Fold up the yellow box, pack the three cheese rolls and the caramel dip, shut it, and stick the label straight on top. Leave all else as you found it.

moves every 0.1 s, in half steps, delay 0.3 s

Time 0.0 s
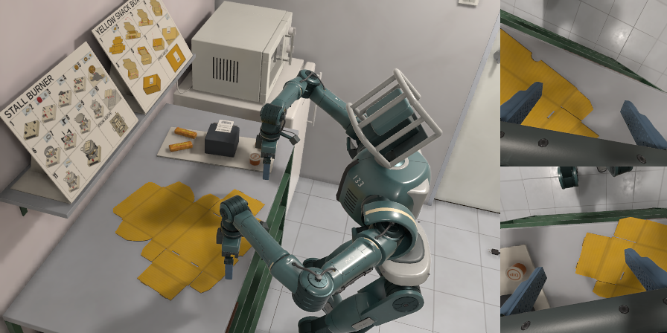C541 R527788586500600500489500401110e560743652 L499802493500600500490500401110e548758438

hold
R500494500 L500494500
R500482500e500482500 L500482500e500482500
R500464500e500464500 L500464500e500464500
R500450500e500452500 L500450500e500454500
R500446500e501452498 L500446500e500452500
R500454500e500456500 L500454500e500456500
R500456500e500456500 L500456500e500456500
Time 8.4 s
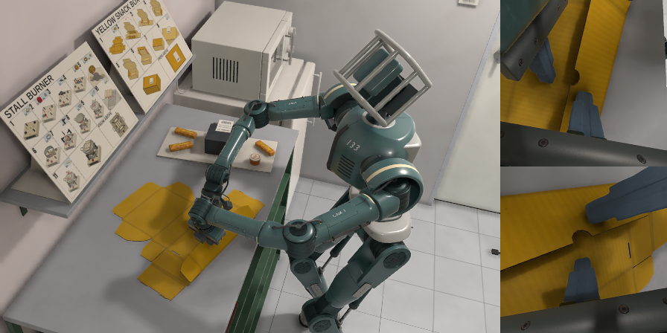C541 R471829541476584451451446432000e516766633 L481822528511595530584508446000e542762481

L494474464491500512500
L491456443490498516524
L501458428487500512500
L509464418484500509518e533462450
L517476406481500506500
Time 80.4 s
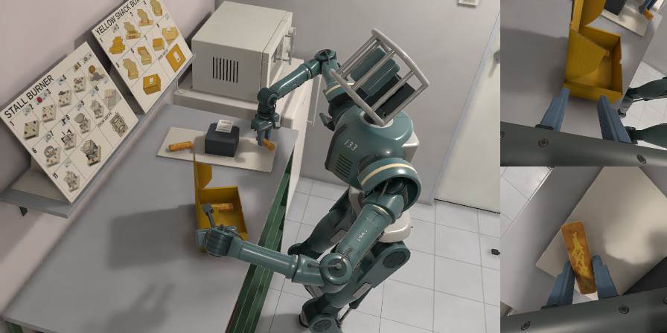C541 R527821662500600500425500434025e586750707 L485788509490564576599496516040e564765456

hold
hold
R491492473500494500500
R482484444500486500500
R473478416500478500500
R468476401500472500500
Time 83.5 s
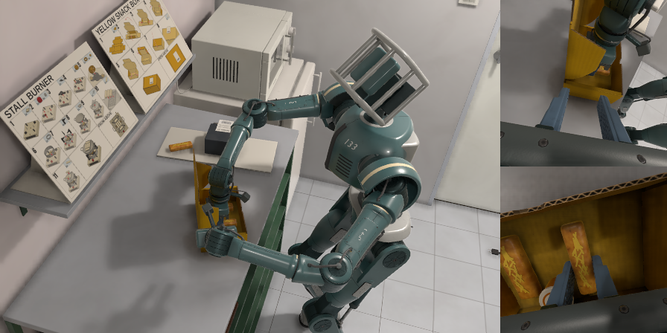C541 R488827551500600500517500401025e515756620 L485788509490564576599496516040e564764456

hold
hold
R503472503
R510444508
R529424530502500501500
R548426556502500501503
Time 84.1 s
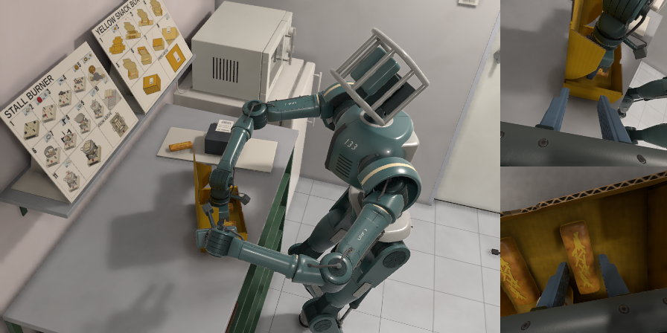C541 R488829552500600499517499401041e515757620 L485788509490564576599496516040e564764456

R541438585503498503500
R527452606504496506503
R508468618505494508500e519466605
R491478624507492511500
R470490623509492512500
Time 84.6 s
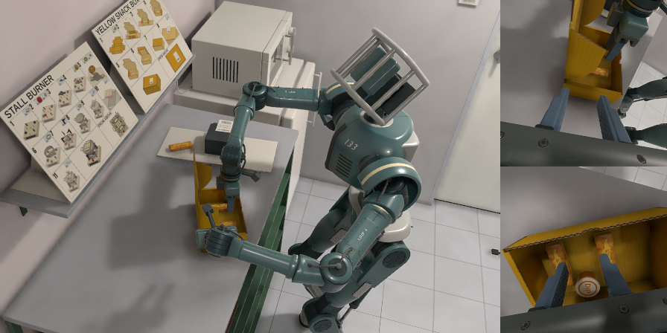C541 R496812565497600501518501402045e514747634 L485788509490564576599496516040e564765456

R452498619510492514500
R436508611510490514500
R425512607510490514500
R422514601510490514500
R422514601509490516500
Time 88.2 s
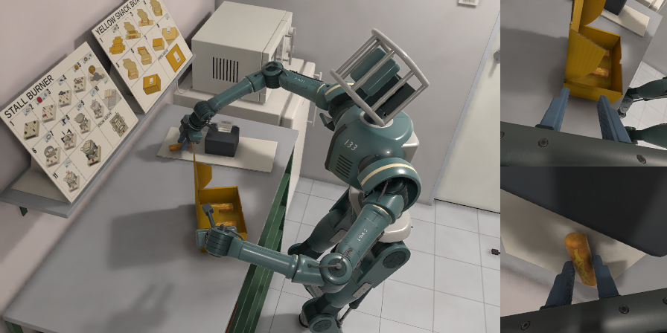C541 R445824658457589516536533412027e533751680 L485788509490564576599496516040e564765456

R502478494
R501492498
hold
hold
R515490476496502499500e502488501
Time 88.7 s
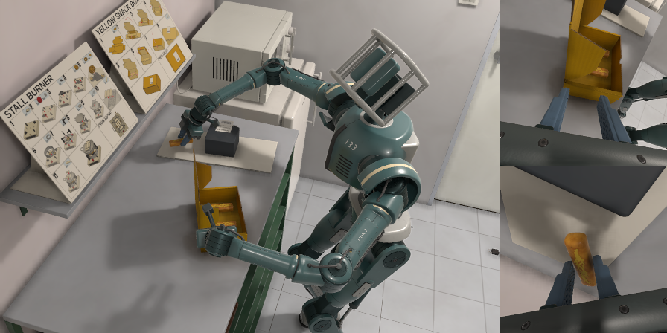C541 R445817656457589516536533412027e533748681 L485788509490564576599496516040e564765456

R534482448492504497500
R550474421490508498500
R561474409488508498500
R566476401487508495500
R571480398487508495500
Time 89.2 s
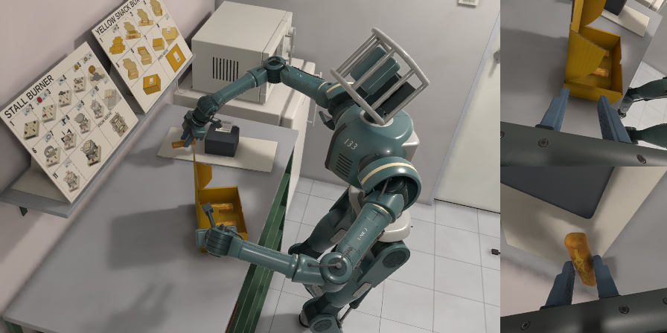C541 R450814649458590513534529411027e534746681 L485788509490564576599496516040e564764456

R573484393487508495500
R573486395487508495500e482488479
R572486396487508495500e477486470
R573486399489508496500
R571486398489508496500
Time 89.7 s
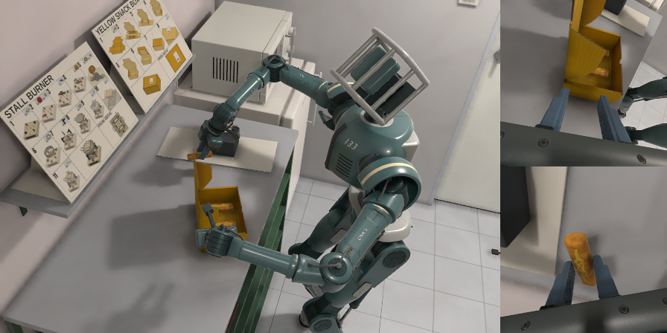C541 R466809625461592507528519406027e533744680 L485788509490564576599496516040e564764456

R572486396487508495500
R568486395487508495500
R563486391489508496500
R543486388490506498500
R519490384492504499500e462492401
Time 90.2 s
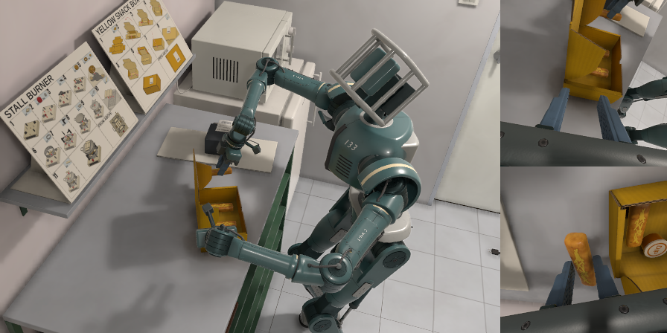C541 R487805596465594499521507402027e526742670 L485788509490564576599496516040e564765456

R487502389
R468516397498502499500
R474534407
R492548418
R505556427
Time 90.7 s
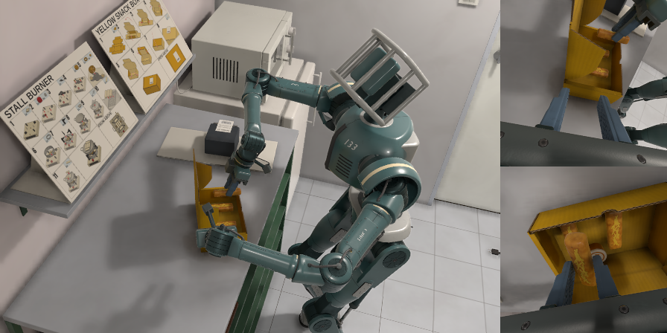C541 R493803567466594495517501401027e516741647 L485788509490564576599496516040e564765456

R508558431
R509558435
R507554445
R506548466
R502538488498500499514
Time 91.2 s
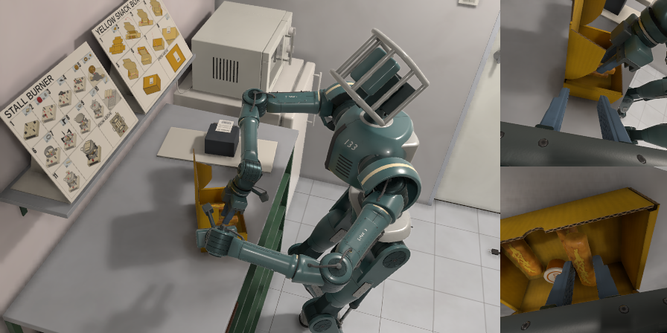C541 R492815548466594495516500401027e514749625 L485788509490564576599496516040e564765456

R500524500
R500510500
hold
hold
hold
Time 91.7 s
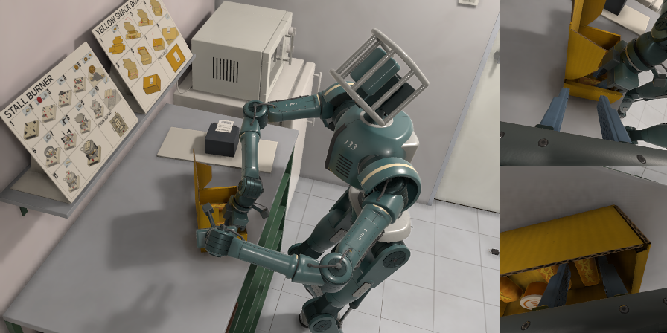C541 R493826541466594494516500401041e515755616 L485788509490564576599496516040e564765456

R501474504 L495478513491500501500
R502450513500498500494 L488452526480498501505
R506440543497498497500 L483426541471498502500
R510446576493498495491 L479416546465498502503
R514448597492500493500 L476408553460498505500
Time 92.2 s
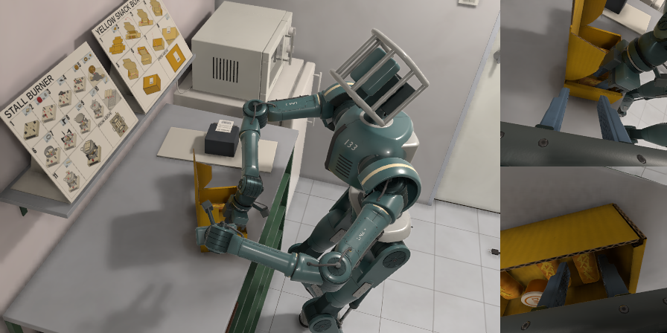C541 R493823541466594494516500401041e515755617 L485785510490567574599497516041e563764456

R516450602492500493494 L474410559456496505505
R516450602492498493500 L471426566449494505500
R512454600490496492491 L469444574443494505505
R499470596479496482500 L466464581438496505500
R484492584467494473493 L466480581440496506500
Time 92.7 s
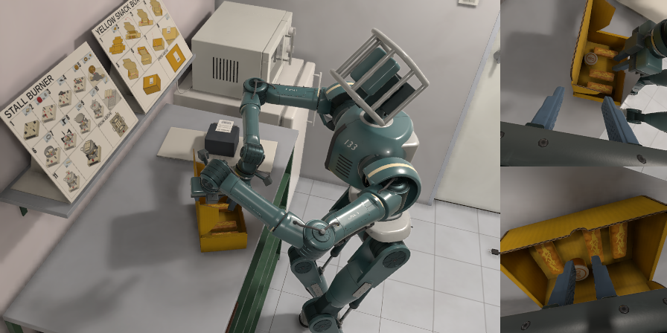C541 R496809562471595488517493402023e514746640 L479764523487588547598505518053e551746466

R468514563459492466500 L466492570456496505500
R458526544455490465494 L469496555471498502500
R458530534457492465500 L481500527487500502500
R464524527464492472500 L492500510496500501503
R479514516478496484500
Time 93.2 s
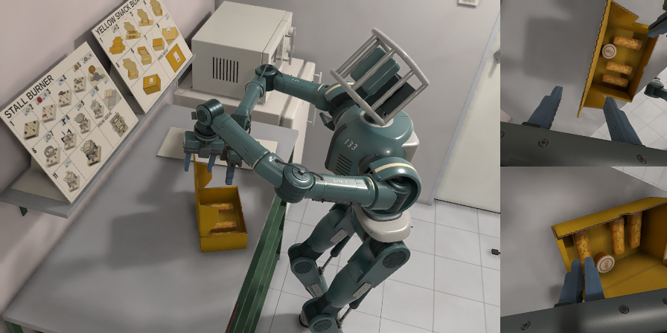C541 R493806583493592462518464408001e526749670 L470756543483599501597516517058e538727498

R492504505491498495500
hold
hold
hold
hold
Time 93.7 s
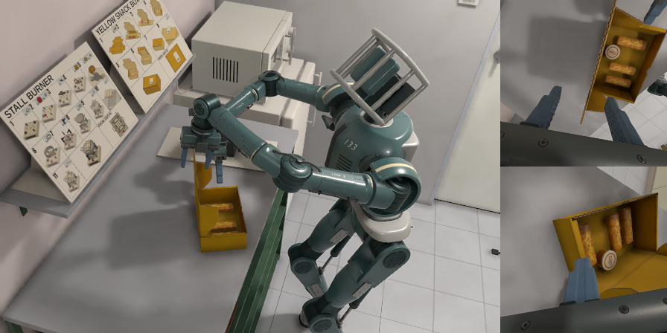C541 R487810587510582443513442419000e530758675 L468756545483599497597517516061e537725506

R505516498 L494530498500500500506
R508528495 L489562496501500498517
R507534494 L479586492
R503528499 L471588492501500498511
R501522503 L464578493501500498500
L457564495
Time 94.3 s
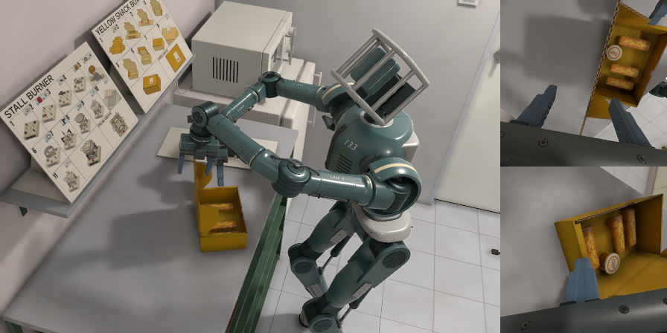C541 R488812587509582443514443419000e530760675 L467762545484599497597517516073e536729505

L465544496499500502500
L480530497499500508500
L488514498497500520500
L494508498496500528500
L512516502497502525500
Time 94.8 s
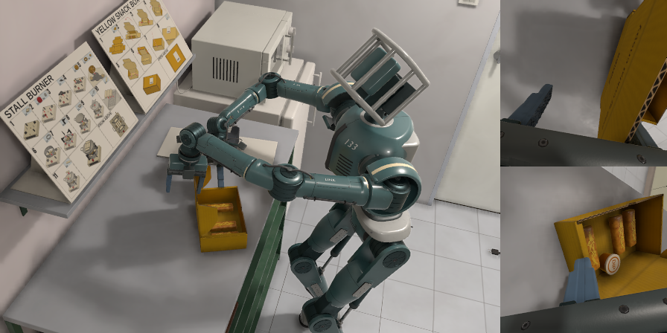C541 R488814586509581442514441420000e530760675 L459781543484599497597516516084e534738510

L532526505
L542540507501500504500
L545554506501500504500
L540572506501500509500
L533572504498500516500
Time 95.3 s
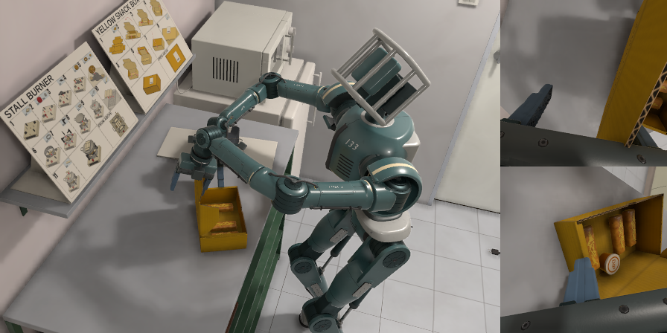C541 R488814586509581442514441420000e530761675 L463781543469595494594532515084e535738498

L516558502497500531500
L500544500496500535500
L504512499501500504500
L515476501505500470493
L520440503506500460500
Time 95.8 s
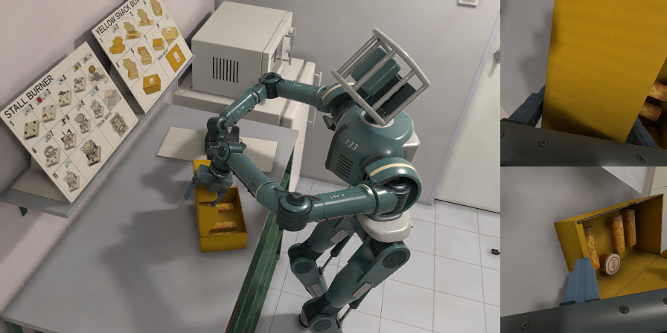C541 R488814586509581442514441420000e530761675 L471794545454588492587547514084e538743488

L522422504507500464485
L518408502505500476500
L512400502501500485488
L500404513502500490500
L487416523502500490492
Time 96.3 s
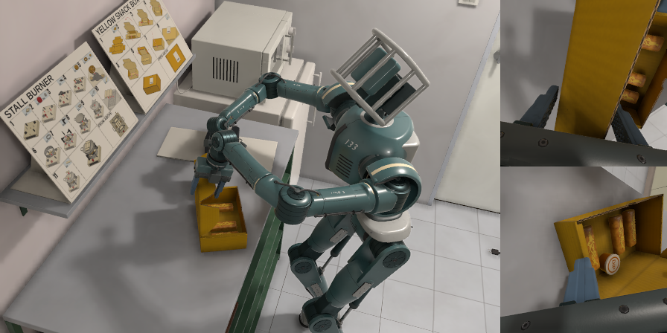C541 R488814586509581442514441420000e530761675 L475783545475597496595526516067e538739490

L474444531501500492500
L465470532500500494500
L473488522
hold
L496500499
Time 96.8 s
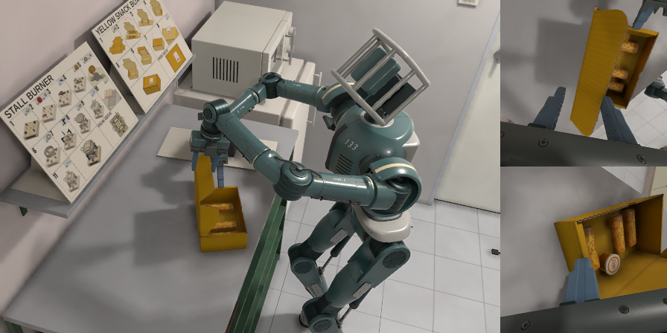C541 R488814586509581442514441420000e530761675 L473762550483599498597517516050e537728501

hold
L497506501500500500503
L499526502
L504546501499500497505
L514556503500500494500
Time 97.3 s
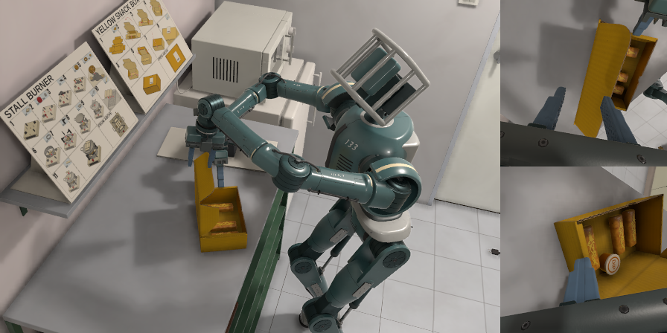C541 R488814586509581442514441420000e530761675 L471761552484599498597516516050e536727508

L524558505501500492500
L528560504502500488500
L528558504504500484494
L528558504502500484500
L532556505500500487488
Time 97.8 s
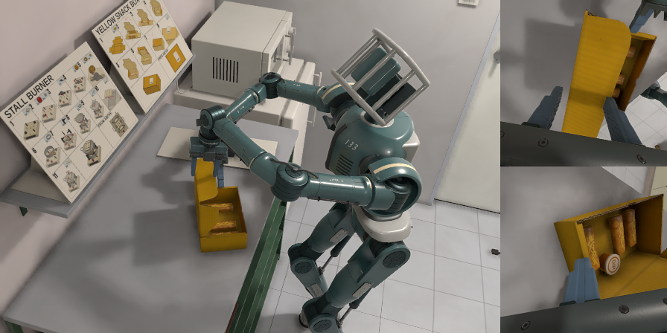C541 R488814586509581442514441420000e530761675 L474771553488599498598513516058e535732505

L537570505
L537584505499500496493
L535590504500500506500
L529594502498500516500
L516592502497502525500
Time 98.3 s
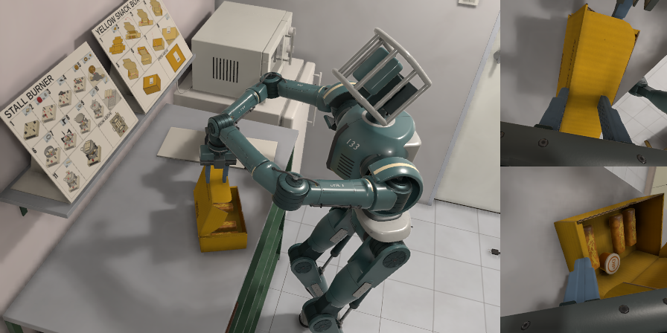C541 R488814586508581442514442420000e530761675 L484779555495600499599505516041e535737500

L513570505497502531500
L518540504497500537500
L517536506496500539500
L511538504494500538500
L511540504494500538500
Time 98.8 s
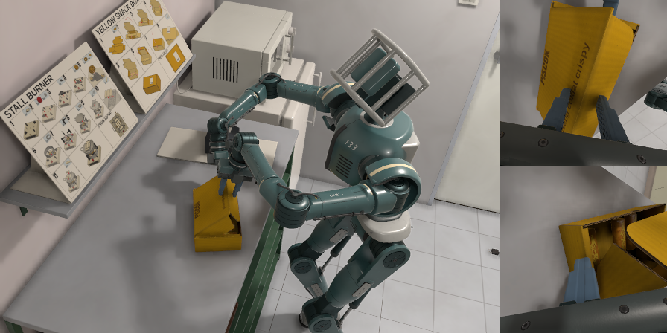C541 R488814586509581442514442420000e530761676 L493795556473596495595527515037e537742490

L509540503497500537500
L509538505498500533511
L509530505501500509500
R499512504503502497500 L513524505504500484518
R498494516503508492500 L512520502505500470500
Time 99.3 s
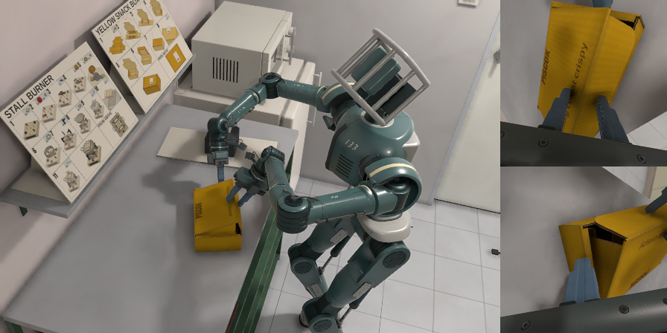C541 R488814586509581442514442420000e530761675 L498803556446584490582555513037e538746488

R496476533505516487510 L514522503505500463504
R498470552505530476507 L514524503504500461500
R501478562504544465509e524476532 L512524502506500462500
R502488569504552459500 L508528503505500470500
R501490568505554457504 L504528501504500478500
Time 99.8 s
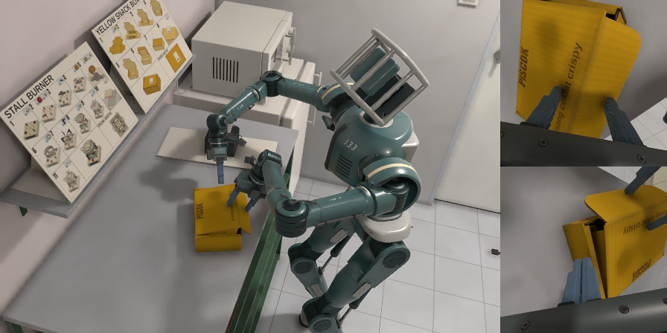C541 R488811591510582443504443418005e532759677 L502810557460591493590541515060e538749488

R502492569505554457500 L504522501502500488500
R499492568504554459504 L502518501501500492487
R498492570505554457500 L494502498
R499492568505552457503 L486486497501500492476
R503490567505554457500 L474474497504500489500
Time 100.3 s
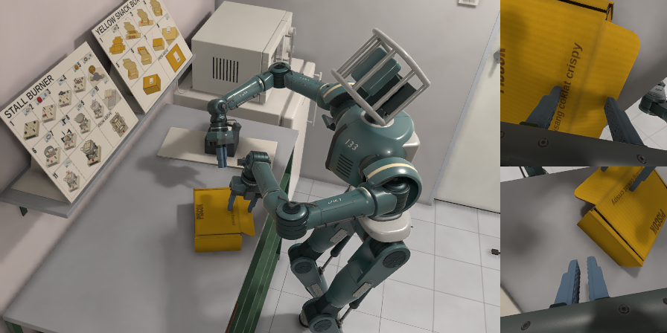C541 R488808606512580442453453425012e539755686 L503813558477597496596523516061e538752489

R503490567504554459504 L455466494505500487482
R501492568504552459500 L440466491508500484500
R499492568505552457504 L429470489509500480483
R501490568505554457500 L426472488509500480500
R501492566504552459503 L428474488509502482486
